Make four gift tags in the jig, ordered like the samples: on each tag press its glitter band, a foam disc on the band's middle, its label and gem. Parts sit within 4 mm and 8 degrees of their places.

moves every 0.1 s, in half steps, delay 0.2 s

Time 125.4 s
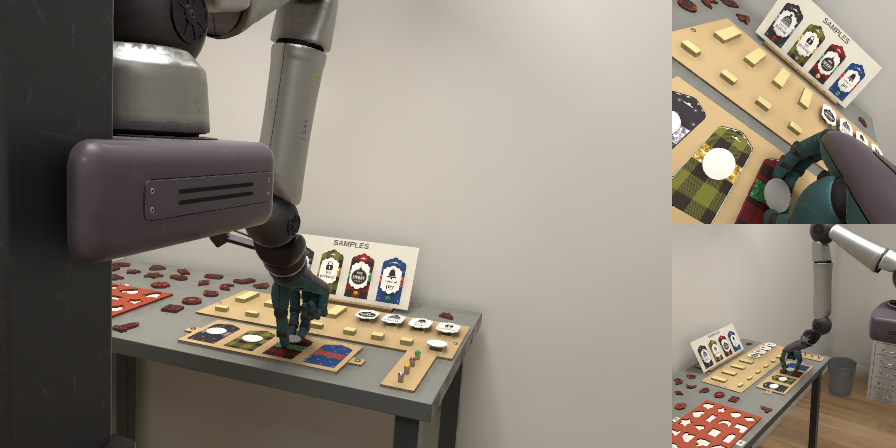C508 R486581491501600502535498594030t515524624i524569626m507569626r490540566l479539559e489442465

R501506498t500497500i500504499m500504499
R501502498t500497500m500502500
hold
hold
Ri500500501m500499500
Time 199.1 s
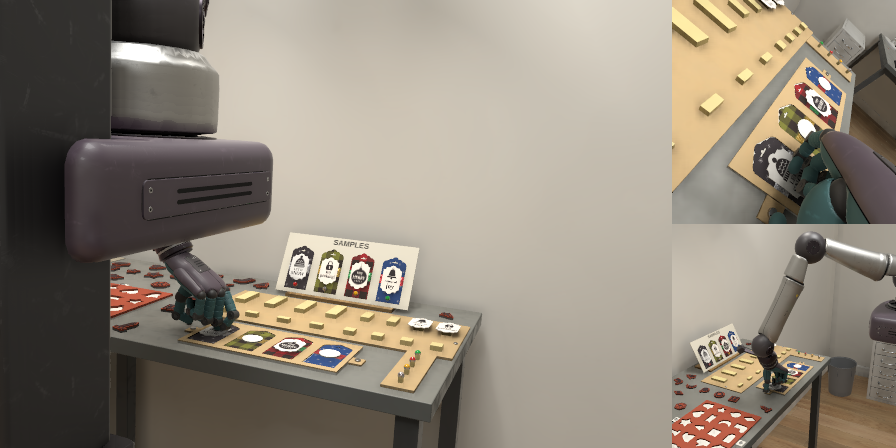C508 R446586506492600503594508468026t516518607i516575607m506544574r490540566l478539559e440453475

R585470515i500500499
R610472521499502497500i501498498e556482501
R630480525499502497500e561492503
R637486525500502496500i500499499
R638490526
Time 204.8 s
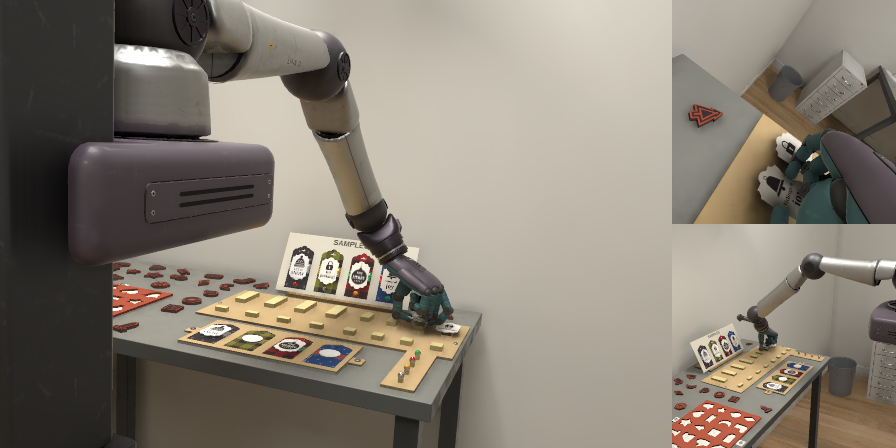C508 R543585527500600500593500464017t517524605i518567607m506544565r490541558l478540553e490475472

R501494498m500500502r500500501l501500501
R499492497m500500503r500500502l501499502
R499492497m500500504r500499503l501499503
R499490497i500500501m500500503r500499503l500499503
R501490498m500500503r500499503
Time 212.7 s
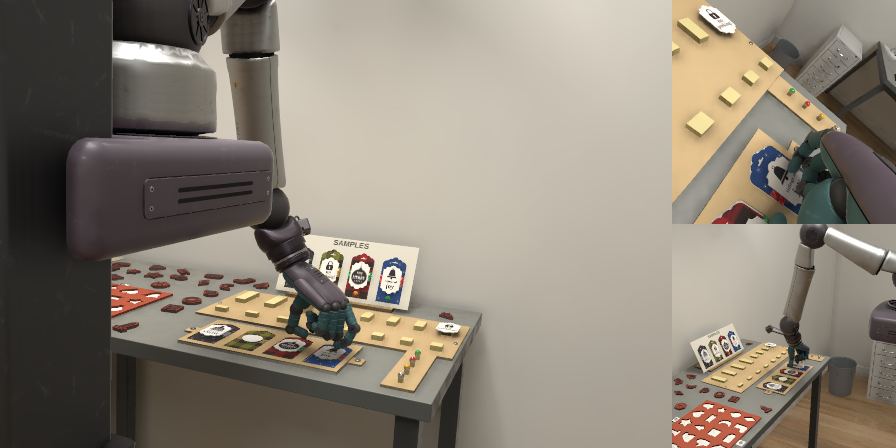C508 R498582489493600502594507467028t516518607i515578611m506544574r490540566l479539559e465444473

R628492572500502496500
R628496572500502496500
R628500572500500496500
R628502572498500495500e565570494
R628506574498500495500e558584496
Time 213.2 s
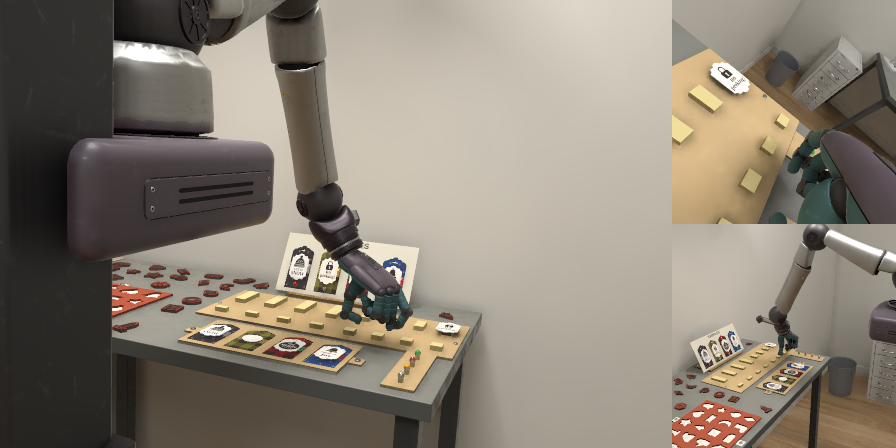C508 R522579502495600501594505466027t516518606i516576608m506544574r490540566l479539559e481448471

R628508574500502494500
R615510566500502494500
R596512552
R566510535
hold
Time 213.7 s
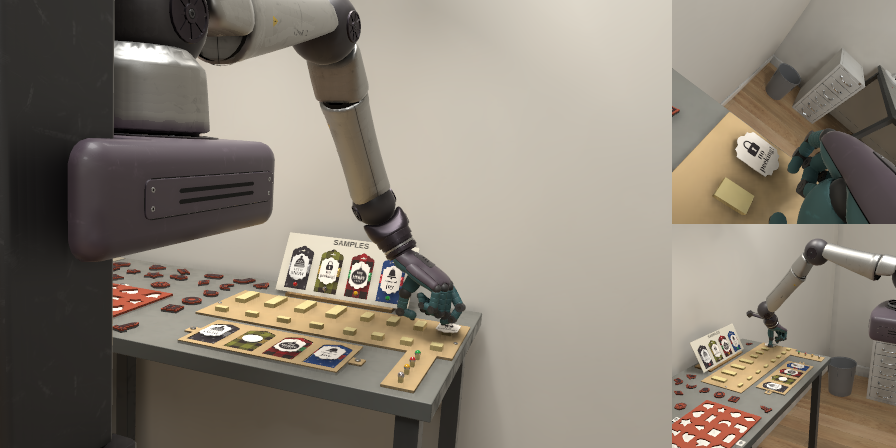C508 R547581517499600499594501465027t516518606i516576608m506544574r490540566l479539559e494464469

R516500509501500498500
R504498502
hold
hold
hold
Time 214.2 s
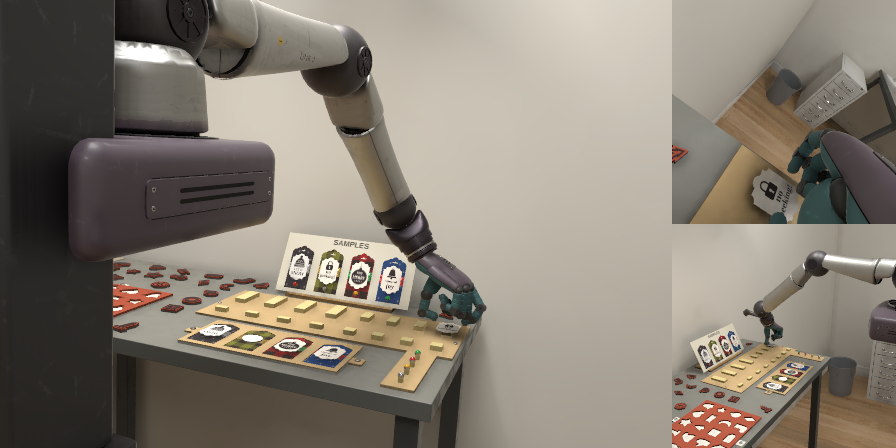C508 R555582522500600499594500465027t516518606i516576608m506544574r490540566l479539559e497474468

hold
R498498499
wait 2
R499508497
R500516496
R500520496
R501516498
R501510498
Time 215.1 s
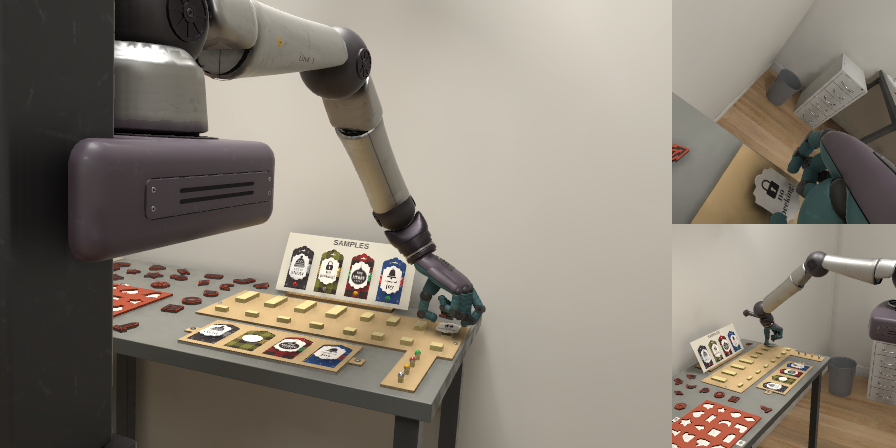C508 R555583522500600499594500465027t516518606i516576608m506544574r490540566l479539559e497475468

hold
hold
hold
R499500497t501505500i501495500
Ri500495500
Ri500495500
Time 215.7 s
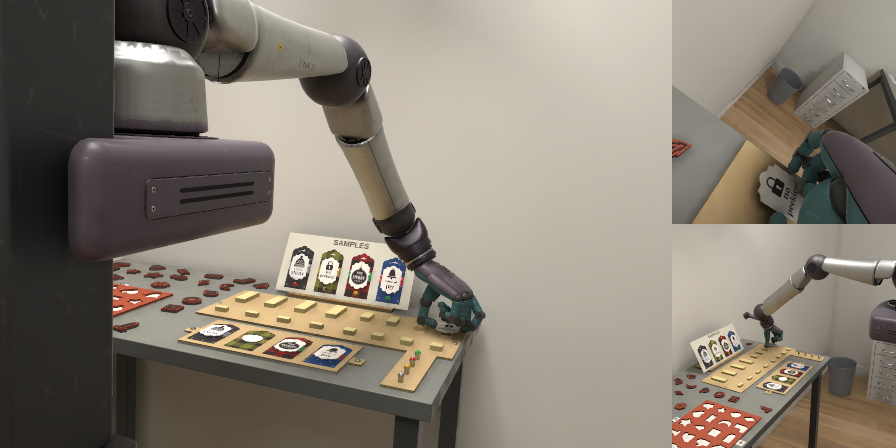C508 R555586522500600499594500465027t516518606i516576608m506544574r490540566l479539559e497477468

Rt500499500i500499500
Rt500501499i501497499m500500498r500500498l500501499
Rm500500497r500500497l501500497
Rt500504499i501496499m500500497
R501498498i500496499m500500497r500500497l501500497
R501496498m500500497r500500497
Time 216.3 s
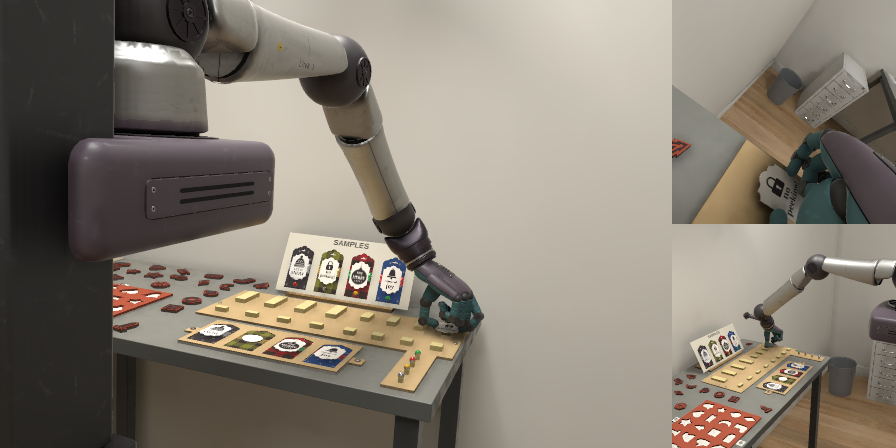C508 R555586522500600500594500465021t517521606i517571607m506544572r490540564l479539557e497477468

Ri500496499m500500497l500500498
R499496497m500500497r500500497l500500498
hold
Rt500504499i500496499m500500497r500501498l500501498
R499496497
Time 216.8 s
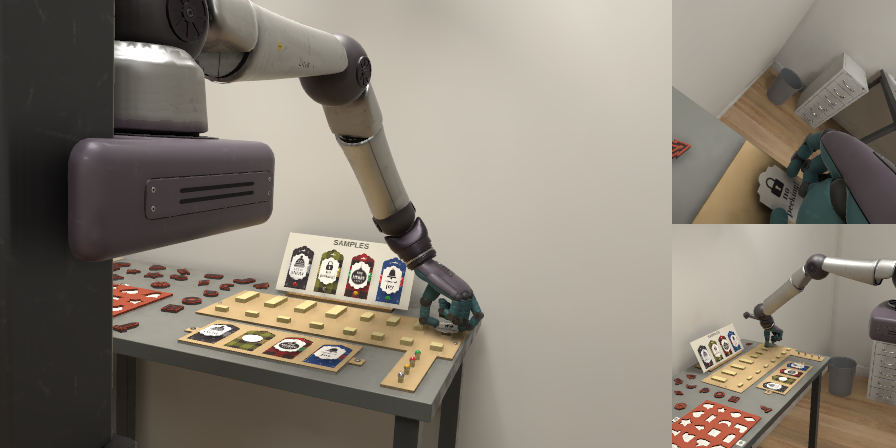C508 R555585522500600499594500465020t517522606i517570607m506544567r490540560l479539554e497477468

hold
Ri501495499m500501499r499501499l500501499
R501496498
R501496498
R501494498
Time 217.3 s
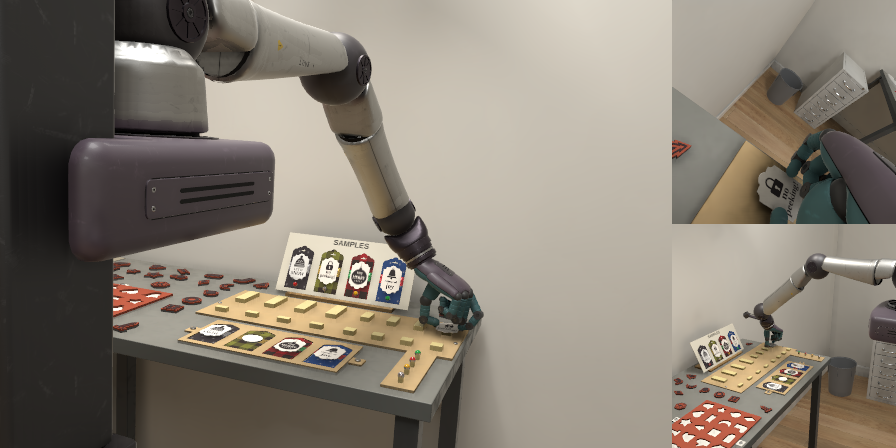C508 R555585522500600499594500465020t517523606i517571608m506544564r490541558l479541552e497476468

R499492497
R499492497
R499492497
R499492497
R499490497
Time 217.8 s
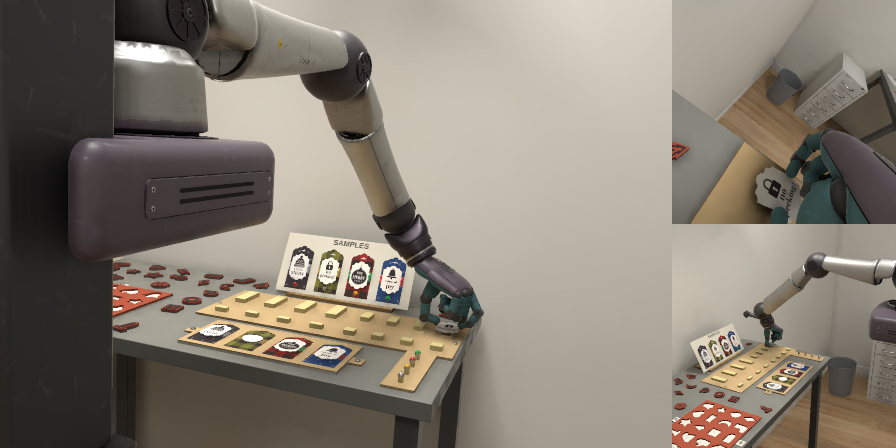C508 R555584522500600499594500465019t517523606i517570608m506545564r490542558l478541552e497475468

R489488495502500501500
R471486491504500500500t500502500m500500501l500500501
R440480482505500498500t500500501m500500502r500500501
R408478471506500496500i500500501m500499503r500500502l501499502e446418517
R381478463508500497500m500499503r500500503l501499503e426412522
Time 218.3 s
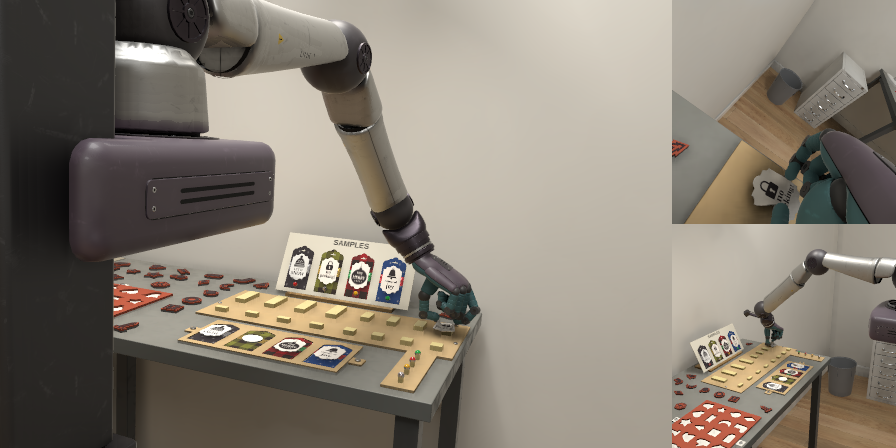C508 R553582521500600501594500465014t517526605i518566607m506545565r490542558l478541552e497472468

R366482458m500499503r500499503e414418521
R360486456507500499500m500500503r500499503l500500502
R359490453507500499500m500500503l500500502
R359492453508500497500r500500502
R358494455507500499500t500499500m500500502l501499502
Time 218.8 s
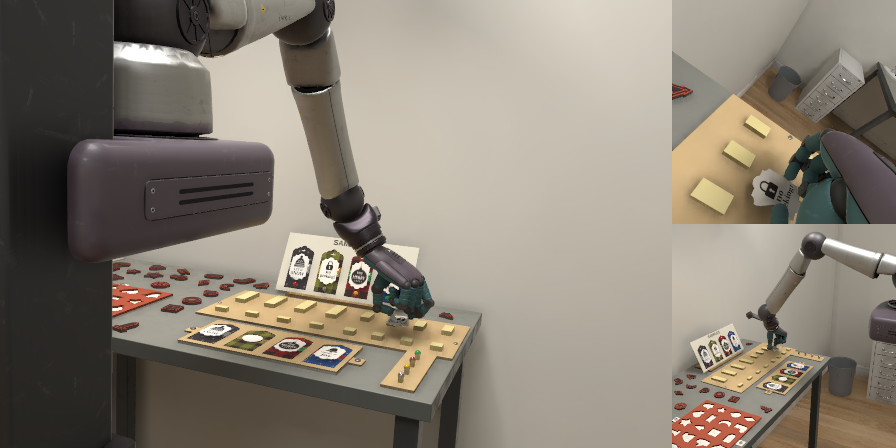C508 R529579515502600506594500465014t517526606i518566608m506544569r490541562l478540556e484456472

R358498455507500499500e397466508
R358500455507500499500r500500501
R358504455508500497500m500500501
R358506455r500500501
R360510456506500496500
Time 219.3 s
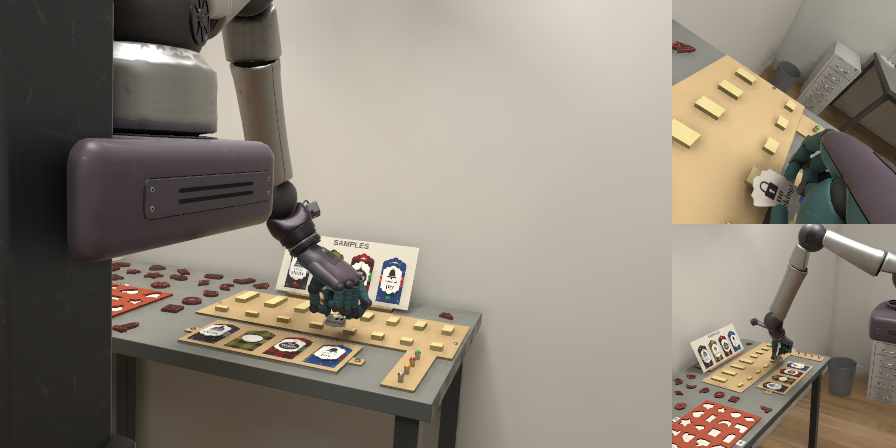C508 R502578506504599511594500465015t517525606i518566608m506544572r490541564l479539558e464447474

R362514457507500499500l500500501e397502493
R376518460507500499500
R403520467507500499500
R438516477
hold
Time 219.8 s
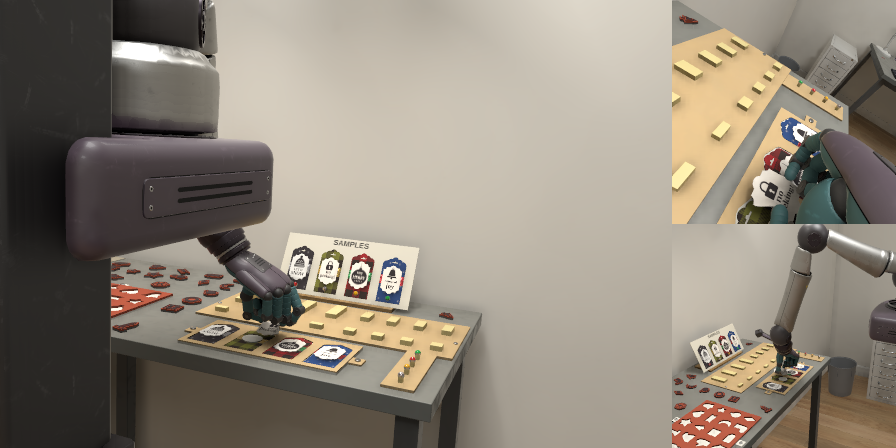C508 R475581499506599516594500465015t517525606i518566608m506543572r490541565l479539559e443446473

hold
Rm500500501
hold
hold
R500502500488502504500
R500506500477504508500
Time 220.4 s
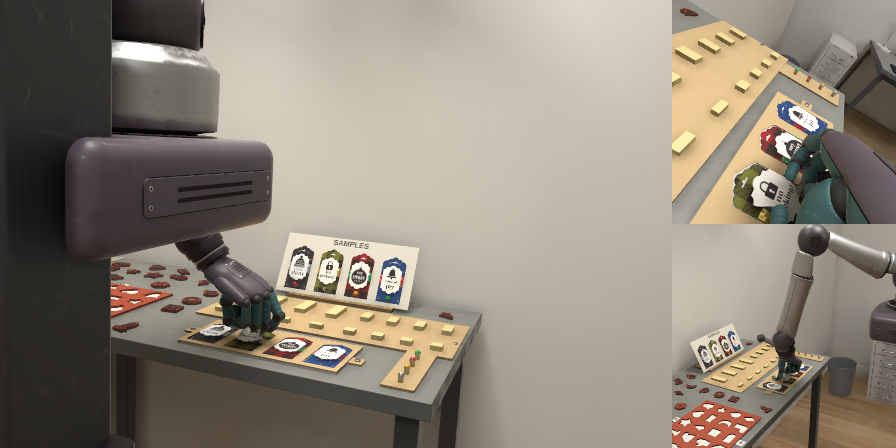C508 R469583497506598517594500465015t517525606i518566608m506543573r490541565l479539559e437447472

R500510500477504510500
R501510498
hold
Rt500499500i500501500
Rt500496501i500503500
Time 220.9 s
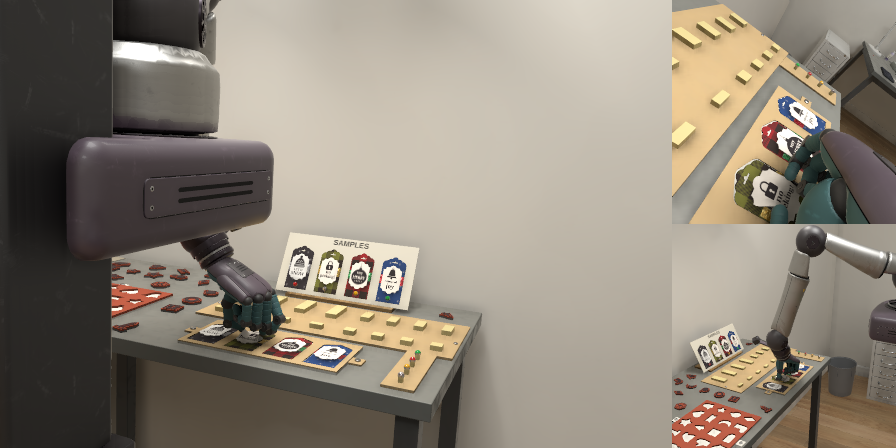C508 R469584497503600506593500463015t517525606i518566608m506543573r490541565l479539559e444449474

Rt499494501i499505500
Rt499494500i499507500r500500501
Rt499495500i499505500m500500501
Rt499497499l500500501
hold
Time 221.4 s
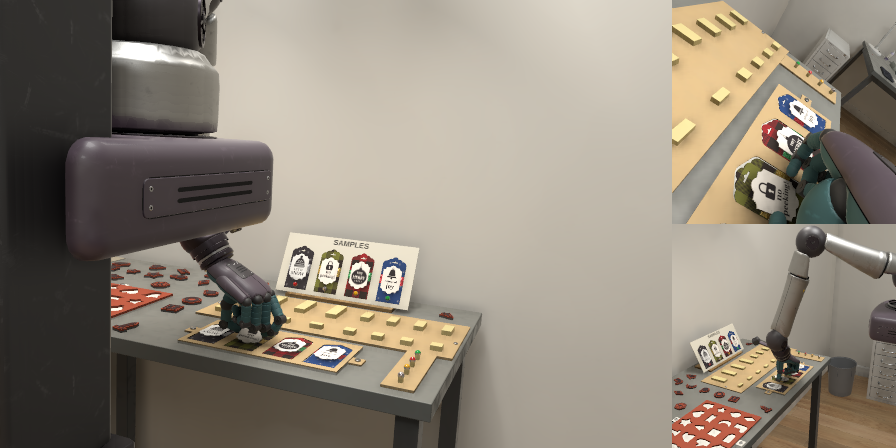C508 R469584497502600506593500463025t516518607i517573608m506543573r490541565l479539559e445449474

Rt500500499
Rt501500499
Rt501501499
hold
hold
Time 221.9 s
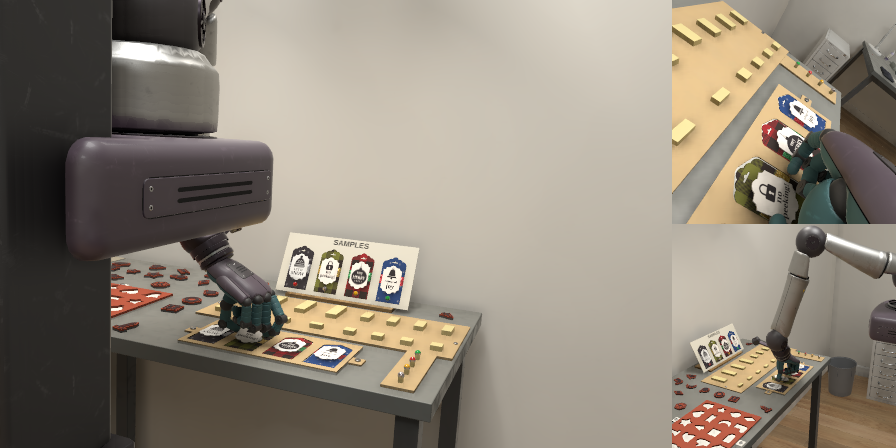C508 R469584497502600506593500463027t516517606i517574608m506543574r490541566l478539560e445449474

hold
hold
R503498497
hold
hold
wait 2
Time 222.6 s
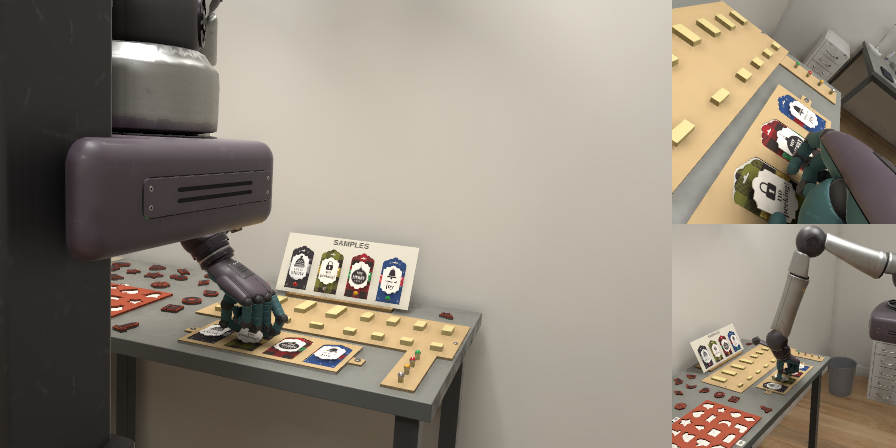C508 R469584496502600506593500463026t517518606i517574608m506543574r490541566l478539560e445449474

R501500498496502498500
R501500498492506499500
R502500496487510499500t501500500
R502498496484514498500
R502498496482516497500
R500498496481516499500
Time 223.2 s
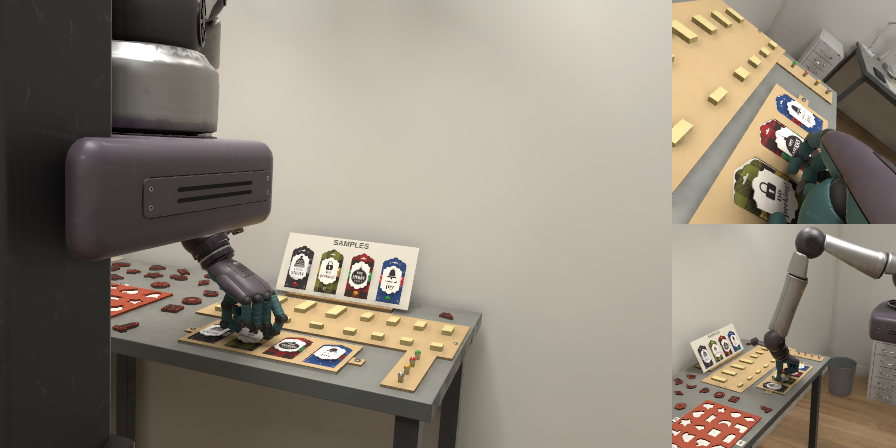C508 R469585496503600501592498460026t517518606i517574608m506543574r490541566l478539560e446450475

R500500496483514500500
R500500496485512500500
hold
R502498496494504500500
R502498496498502499500t501500500
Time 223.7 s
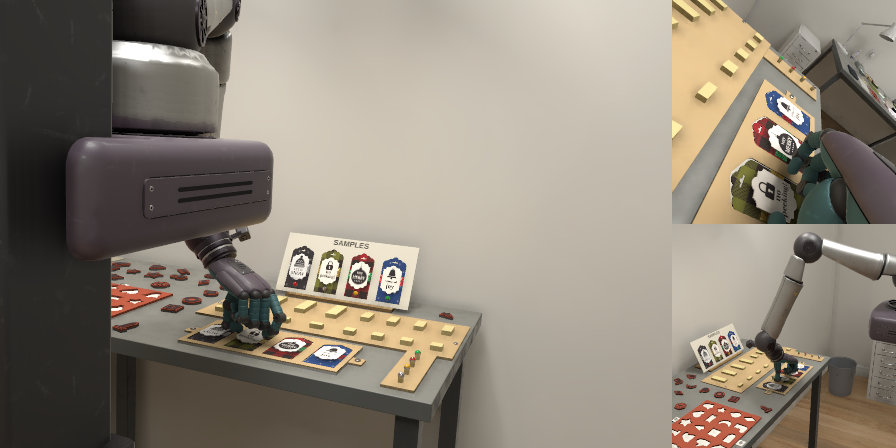C508 R469584495504599489587492452026t518518606i517574608m506543574r490541566l478539560e451455476

hold
hold
Rt501501500
hold
R501502498499500502500
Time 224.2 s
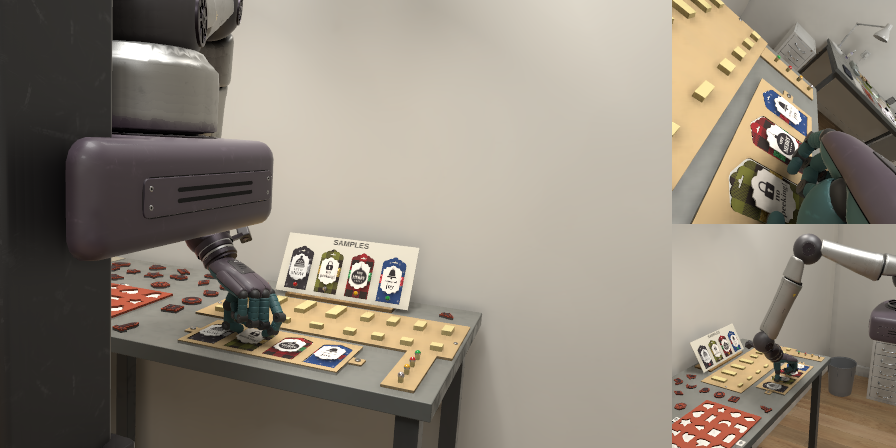C508 R469584495504599487587490451026t519518606i517574608m506543574r490541566l478539560e451456477

R503504499500498504500
R503506499500498506500t499500500
R503506499501498509500
R502506496503500510500
R502506496504500510500t499499501
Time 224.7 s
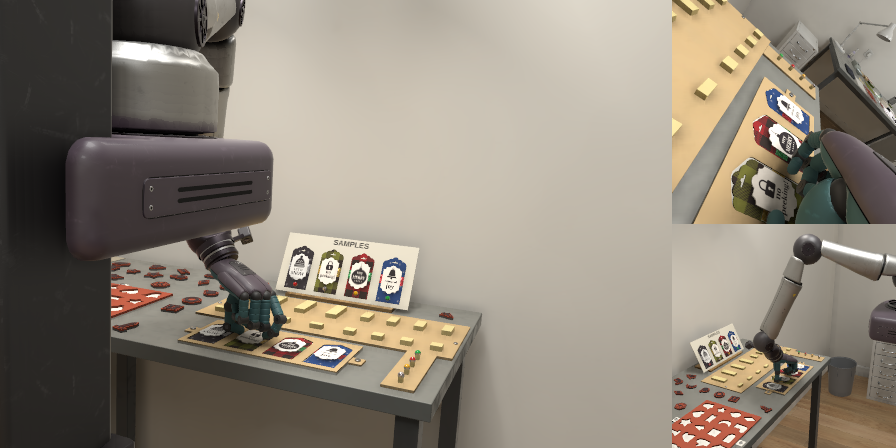C508 R469585495502599487587492452025t519519606i517574608m506543574r490541566l478539560e452456477

R502506496505500509500t498499501
R502504496503500508500e504498500
R501502498502500505500
Rt499500500
R498500499
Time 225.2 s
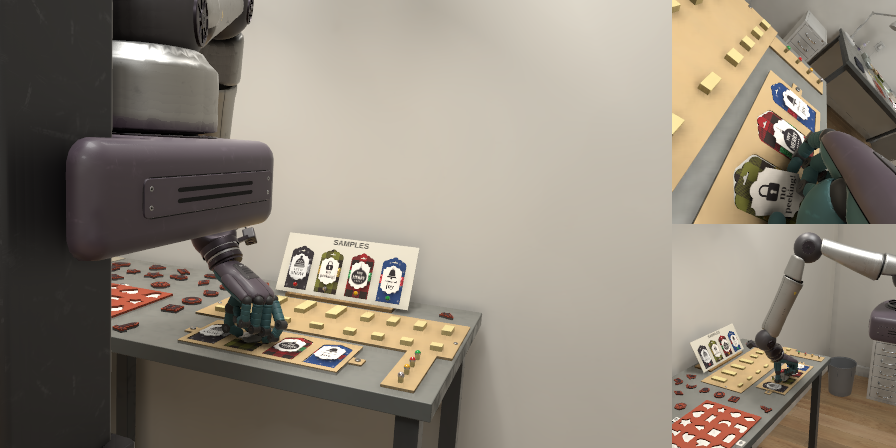C508 R469587495496599489588499452026t517518607i517574608m506543574r490541566l478539560e455455477

Ri500499500
R496500498
Rt500500499
R499498497
hold
